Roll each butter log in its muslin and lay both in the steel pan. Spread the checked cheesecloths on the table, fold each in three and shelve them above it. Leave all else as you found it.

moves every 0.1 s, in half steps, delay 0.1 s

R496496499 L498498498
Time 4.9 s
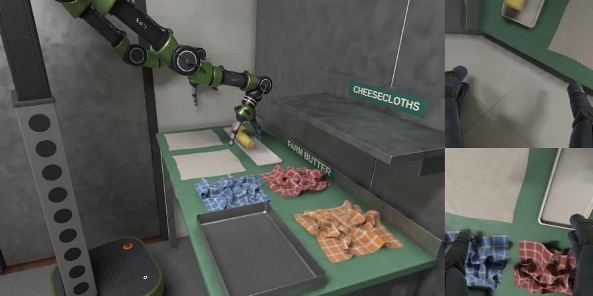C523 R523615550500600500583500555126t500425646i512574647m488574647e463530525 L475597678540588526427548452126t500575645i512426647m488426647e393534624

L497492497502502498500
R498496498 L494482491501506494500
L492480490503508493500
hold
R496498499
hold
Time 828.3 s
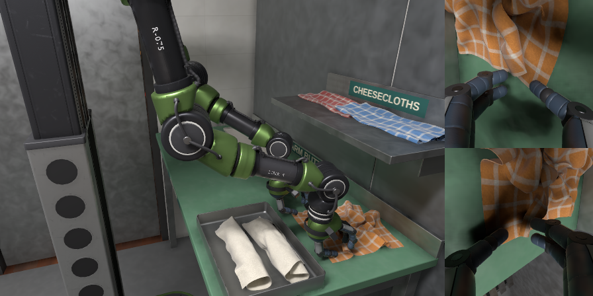C523 R577640411556580521577440523028t500477645i512523646m488523646e480550395 L561640460559580513426560471028t500523645i512477647m488478647e471540483

R493500516 L482502547t500505501
R492500518t500496501 L480502549
R490500519t500495501 L480502548
R490500521 L480502549
R491500523 L480502548t500505501
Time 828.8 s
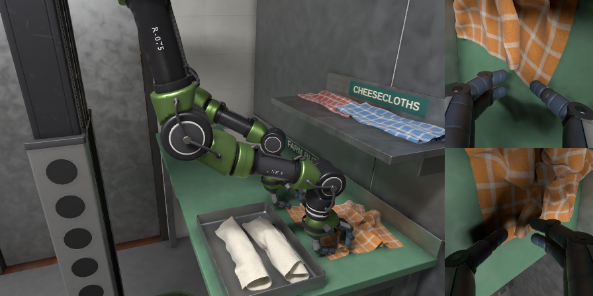C523 R576640414557580521577440523029t500477645i512523646m488523646e480550395 L558640470559580513426560471028t500523645i512477647m488478647e464544488

R491502525 L482502549
R490502527 L480502548502500500500
R488502529 L480502549502500502500t500505501
R485502534t500495501 L480502548
R484502538 L482502547504500501500
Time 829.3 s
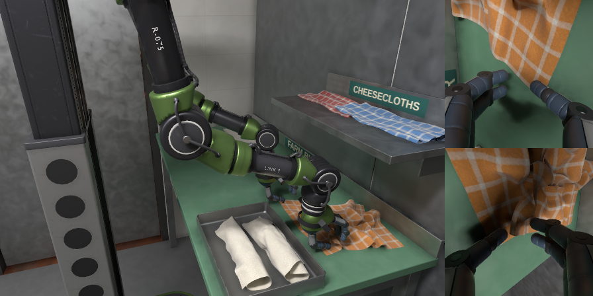C523 R575640419557580521577440523029t500476645i512523646m488523646e479550396 L554640479559580513425560471029t500524645i512477647m488478647e458546492

R483502543 L480502548t500505501
R482502547498498500500 L480502548
R481502551 L480502549
R479502554 L480502548504500501500
R481502551500500498500 L483502545
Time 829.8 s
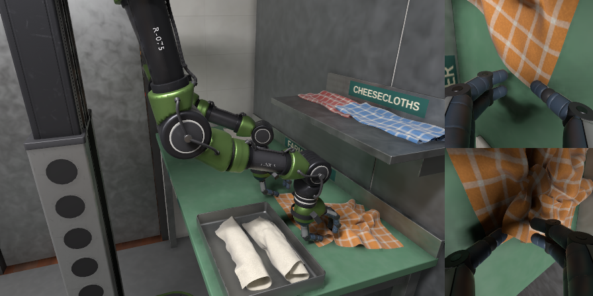C523 R572640428556580520577440524030t500476645i512523646m488523646e478550397 L551640489559580514425560472029t500524645i512477647m488478647e453548495

R481502543 L484502536
R486502530 L487502525
R491502516
Lt500505502
hold
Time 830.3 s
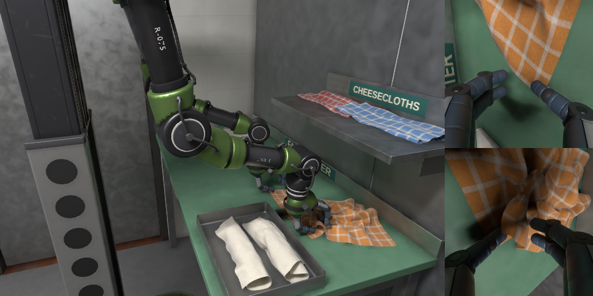C523 R569640436557580520576439524030t500476645i512523646m488523646e477550399 L548640496558580516425560473030t500524645i512477647m488478647e450549496

hold
hold
R494502510 L492504510
R492502520 L486504520t500504501
R487502536 L475504534
R484502549498500500500 L466504542502500502500
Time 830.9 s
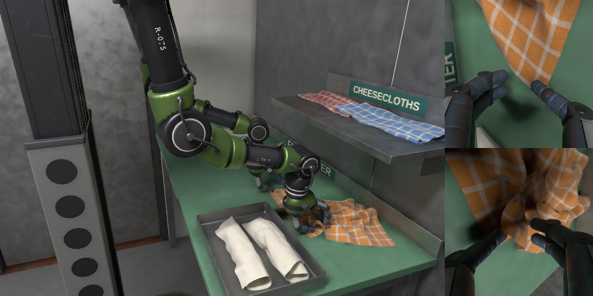C523 R569640437557580520576439524030t500476645i512523646m488523646e477550399 L548640497558580516425560473029t500524646i512477647m488478647e450549497

R482502555 L460502548t500505501
R480502556 L458502548
R480502556 L457502547
R479502554500500500500t500496501 L457502545
R477502552 L456502543504500499500
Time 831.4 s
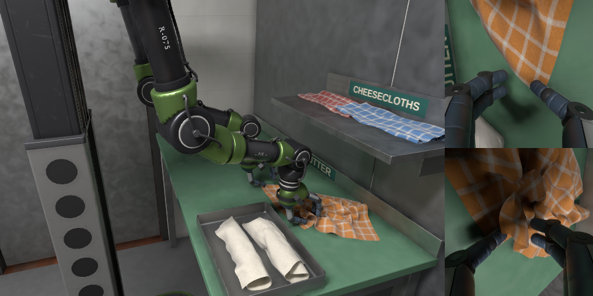C523 R565640448557580519576440524030t500476645i512523646m488523646e479550402 L540640506558580516424560473029t500524646i512477647m488478647e442550498

R476502550498500500500 L456502543
R475502551 L454502541502500502500
R475502553 L451502540t500505501
R475502553 L449504536502498502500
R475502551 L446502533502498502500
